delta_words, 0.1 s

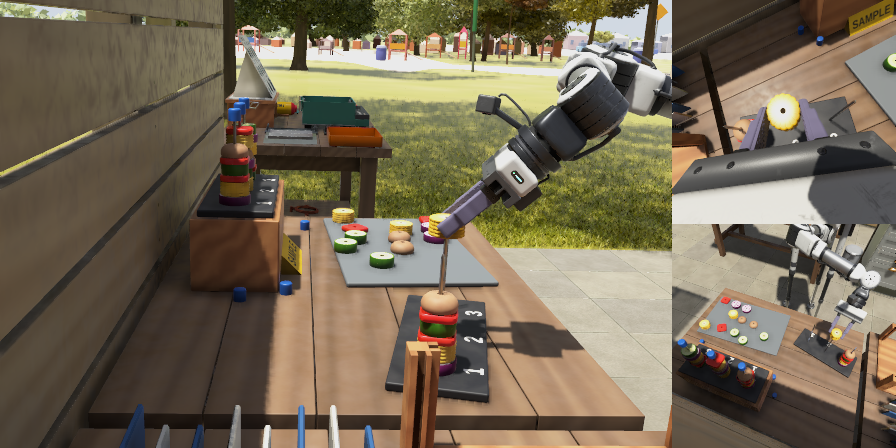R 156 230 882, -70 71 14, 18 -1 98, 42. Base. Camera 403, 1 26 97, 100 -3 0

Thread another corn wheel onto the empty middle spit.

R down 26 tipaway 0 close 6 B500500500
